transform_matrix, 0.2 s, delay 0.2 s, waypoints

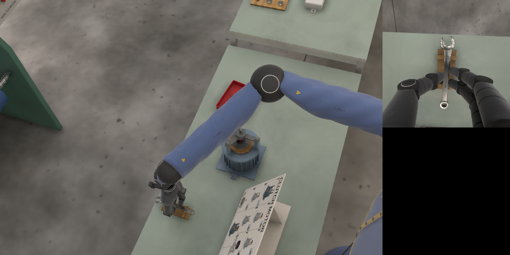R 819 247 51, 0 0 -100, 17 -99 0, 8, tips 0 -16 176, 15 15 178, -15 14 178. Base. Camera 239 701 1700, 37 -40 -84, -83 -54 -11
matrix: 0.986 0.168 -0.002 0.819 0.168 -0.986 -0.002 0.247 -0.002 0.002 -1.000 0.051; gripper: 0.008; thumb: 0.000 -0.016 0.176; index: 0.015 0.015 0.178; middle: -0.015 0.014 0.178
base: 0.000 0.000 0.000

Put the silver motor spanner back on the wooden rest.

matrix: 0.985 0.173 -0.003 0.819 0.173 -0.985 -0.006 0.247 -0.004 0.005 -1.000 0.029; gripper: 0.000; thumb: 0.000 -0.003 0.170; index: 0.015 0.003 0.173; middle: -0.015 0.002 0.173
base: 0.000 0.000 0.001
